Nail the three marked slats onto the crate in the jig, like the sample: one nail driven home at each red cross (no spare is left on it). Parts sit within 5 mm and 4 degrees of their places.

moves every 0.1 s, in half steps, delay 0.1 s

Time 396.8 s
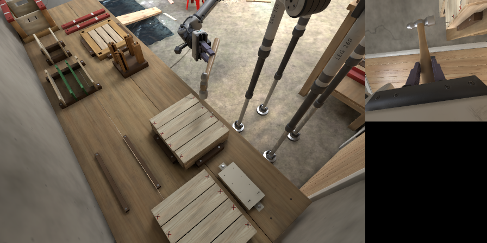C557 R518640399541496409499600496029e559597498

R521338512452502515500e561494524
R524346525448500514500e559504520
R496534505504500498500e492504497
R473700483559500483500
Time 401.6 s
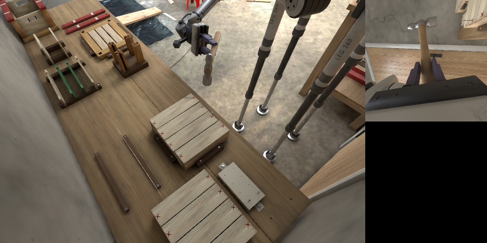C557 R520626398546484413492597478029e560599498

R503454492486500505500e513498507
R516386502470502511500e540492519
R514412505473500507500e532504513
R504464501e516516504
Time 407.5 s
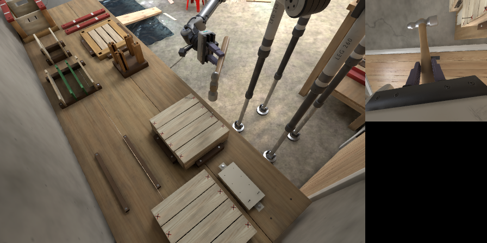C557 R526623386545487412494598482028e560599498

hold
hold
R508448506479498505500e509504504
R510432510474496506500e512510504
R497564493515496496500e473498490
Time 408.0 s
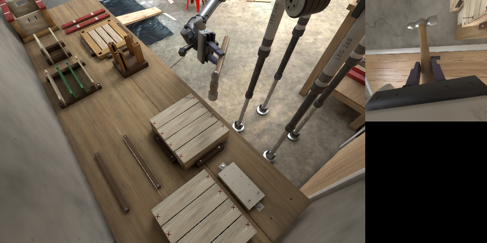C557 R526619386546484413494597479028e560598498

R479708478562498483500
R485636479540500489500
R502448494482500504500
R515340513453502513500
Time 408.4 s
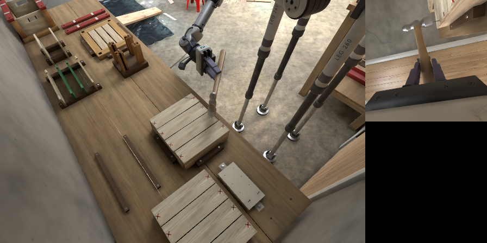C557 R524639383548497412500600496029e552599495

R520352524452500512500e551506522
R498534503504500498500e492500497
R480698480556500484500e431490470
R485632479538500488500e451494479
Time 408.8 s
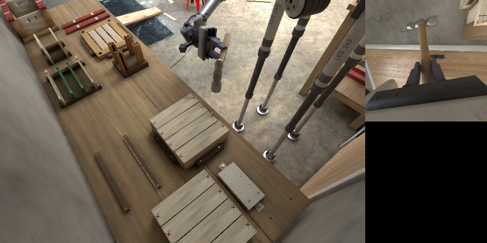C557 R526621386547484413494597478028e558599498

R502456494486500505500e511502505
R510388503470502511500e537502517
R511414505473500507500e528506513
R502464504483500503500e514516505
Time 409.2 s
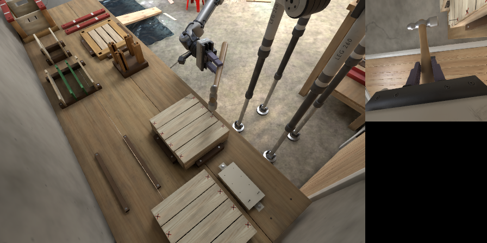C557 R525628383547490412496599487028e555598496

R499486502e506510502
Re503510500
hold
hold
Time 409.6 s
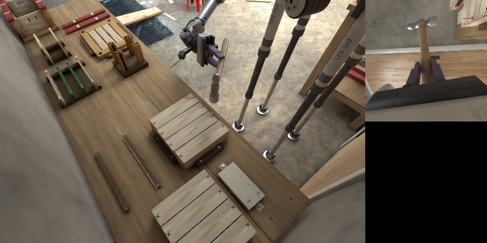C557 R526623384547486413495598481028e556599497

hold
R510442510480500503500
R516422516475500507500
R496562499518500496500
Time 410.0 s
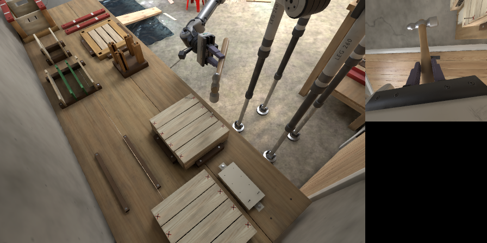C557 R526620384547483413494597478028e558599498

R471716479563500484500e420484467
R478640479541500488500e440488474
R504444495484500506500e513498507
R523332512453502513500e562502530
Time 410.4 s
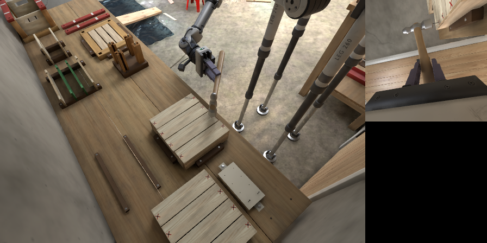C557 R524640382547497412500600497028e550599494

R526346521452500512500e558514525
R496536505504500498500e497510498
R470704483556500484500e429496469
R478638482540500489500e448496477
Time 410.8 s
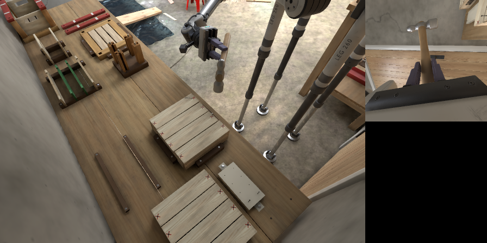C557 R527621384547484413494598479028e558599498

R505446494484500506500e514502508
R523332512453502513500e562508527
R525344523452498512500e558514525
R496536505505500496500
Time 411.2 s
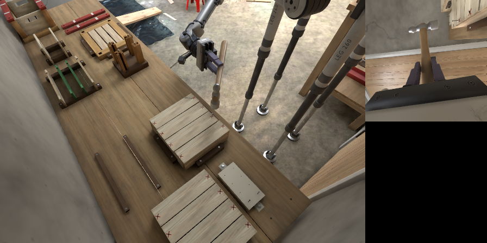C557 R526624383547488412495599484027e556598497

R471706482558500485500
R480638480540500489500
R504444495484500506500e511496505
R522332514453502513500e557498527
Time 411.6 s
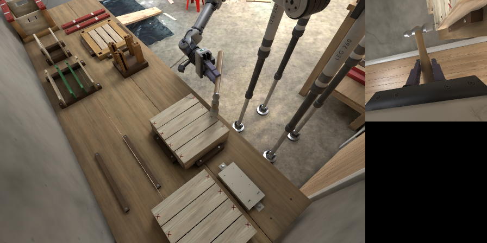C557 R523641381547498412499600497027e550601494

R525344523452500512500e557510524
R498538503505500496500
R471706482557500482500
R478638482538500488500
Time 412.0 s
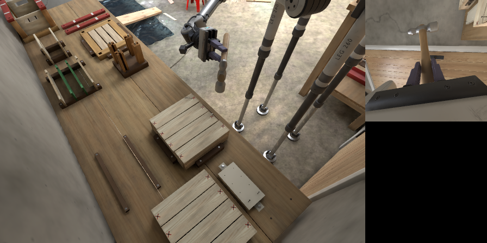C557 R526622384547485413493598479027e558600497

R503454492486500505500e505494504
R514384501470502511500e530486517
R512412504473500507500e523498512
R503462502e514512505
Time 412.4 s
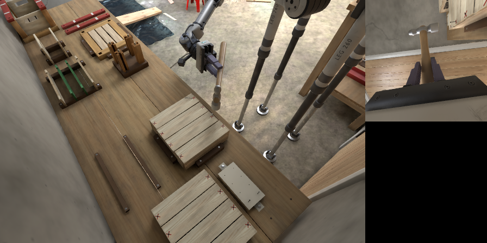C557 R525629381547491412495599488027e553599496

Re506510502
Re501510498
hold
hold
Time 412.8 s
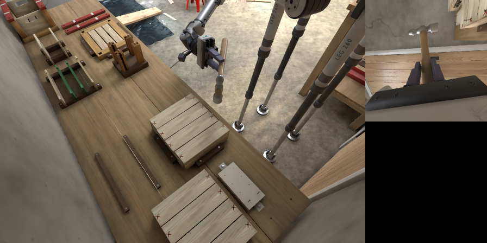C557 R525624381547487413495598483026e555600496

hold
R496504495498500513500
R491510491501500526500
R488514486503502534500
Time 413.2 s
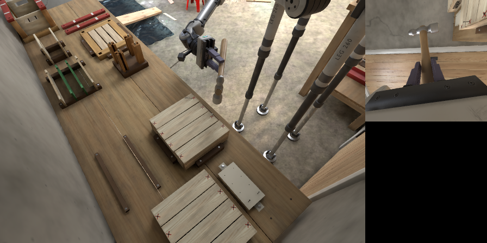C557 R525625381547490413489598483026e555600496

R484516484503504537500
R484518484504504540500
R483518486504502540500
R483516486504502540500
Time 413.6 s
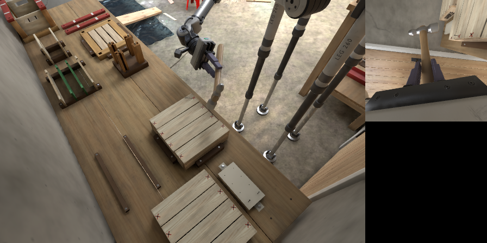C557 R522629378546507411463592488026e552598495

R483516486504502540500
R483516486504502540500
R482516484504502540500
R482516484504504540500
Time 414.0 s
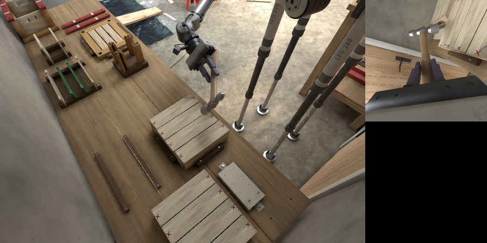C557 R518633374541524412439579493027e550595494

R482516484504504540500
R482516487502502538500
R481516486504502540500
R481514486504502540500
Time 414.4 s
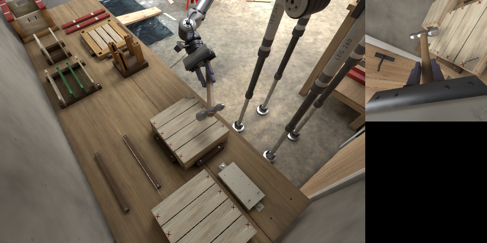C557 R514637371530538412419559498026e549592494

R481514486504502540500
R481514486502502538500
R481514486504502540500
R481512486504502540500
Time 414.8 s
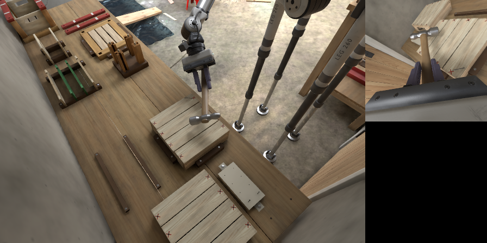C557 R510641368516548414406534502026e547588493

R479512485504502540500
R479514485504502540500
R479514488505502538500
R485522489502502531500
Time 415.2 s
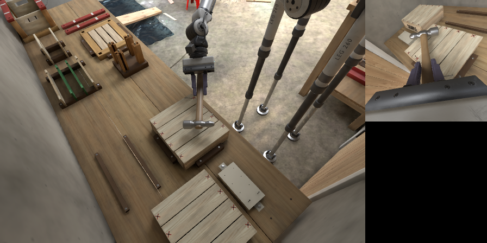C557 R506644365500555416400507505026e544581491

R490528493499500522500
R495522496499500512500
hold
hold
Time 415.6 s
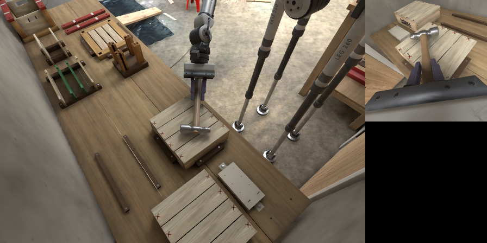C557 R504649364492556418400493505026e540576488

hold
hold
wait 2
R503508500490500500500
R504520498484500501500
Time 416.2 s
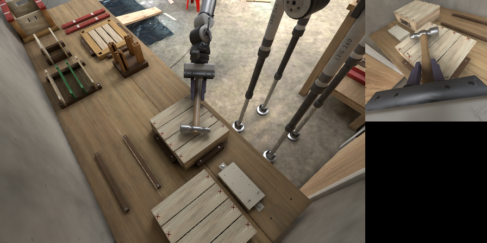C557 R504649364492556418400493505026e540575487

R503520500486500502500
R500514500496500502514
hold
R501502498
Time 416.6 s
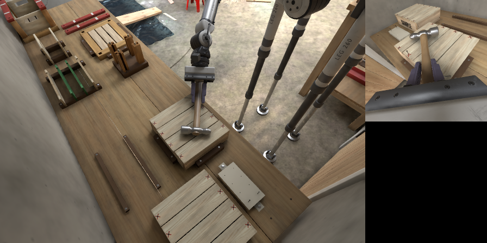C557 R504653364492552415400493505026e543586490

hold
hold
hold
hold
hold
